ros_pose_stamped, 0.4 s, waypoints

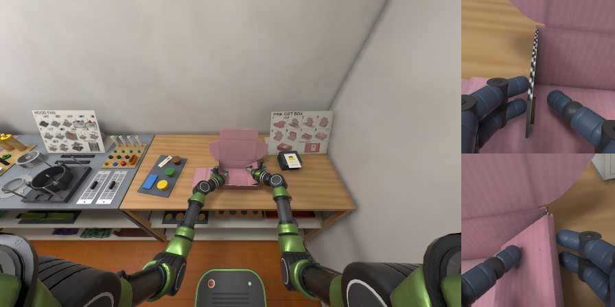R 690 -153 67, 83 4 -56, -2 -100 -10, 31, tips 0 -23 143, 12 25 145, -12 25 147. L 684 69 39, 88 -2 -48, -3 -100 0, 17, tips 0 17 145, 12 -16 147, -12 -17 146. Base. Head 0 48. Camera 111 -1 838, 67 0 -74, 0 -100 0
right_pose: {position: {x: 0.6904, y: -0.1527, z: 0.0669}, orientation: {x: -0.882, y: 0.029, z: -0.469, w: 0.039}}
right_gripper: {position: 0.0314}
right_thumb: {thumb_x: 0.0000, thumb_y: -0.0235, thumb_z: 0.1428}
right_index: {index_x: 0.0115, index_y: 0.0246, index_z: 0.1454}
right_middle: {middle_x: -0.0115, middle_y: 0.0253, middle_z: 0.1466}
left_pose: {position: {x: 0.6840, y: 0.0691, z: 0.0393}, orientation: {x: 0.860, y: -0.011, z: 0.511, w: 0.006}}
left_gripper: {position: 0.0168}
left_thumb: {thumb_x: 0.0000, thumb_y: 0.0170, thumb_z: 0.1451}
left_index: {index_x: 0.0115, index_y: -0.0164, index_z: 0.1468}
left_middle: {middle_x: -0.0115, middle_y: -0.0172, middle_z: 0.1465}
base: {forward: 0.0000, left: 0.0000, turn_left: 0.000}
head: {pan: 0.001, tilt: 0.837}

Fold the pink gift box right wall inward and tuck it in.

right_pose: {position: {x: 0.6910, y: -0.1526, z: 0.0658}, orientation: {x: -0.882, y: 0.029, z: -0.469, w: 0.038}}
right_gripper: {position: 0.0290}
right_thumb: {thumb_x: 0.0000, thumb_y: -0.0227, thumb_z: 0.1429}
right_index: {index_x: 0.0115, index_y: 0.0236, index_z: 0.1452}
right_middle: {middle_x: -0.0115, middle_y: 0.0232, middle_z: 0.1459}
left_pose: {position: {x: 0.6771, y: 0.0750, z: 0.0567}, orientation: {x: 0.891, y: -0.014, z: 0.455, w: 0.009}}
left_thumb: {thumb_x: 0.0000, thumb_y: 0.0173, thumb_z: 0.1451}
left_index: {index_x: 0.0115, index_y: -0.0162, index_z: 0.1468}
left_middle: {middle_x: -0.0115, middle_y: -0.0165, middle_z: 0.1465}
base: {forward: 0.0001, left: -0.0001, turn_left: 0.000}
head: {pan: 0.003, tilt: 0.838}
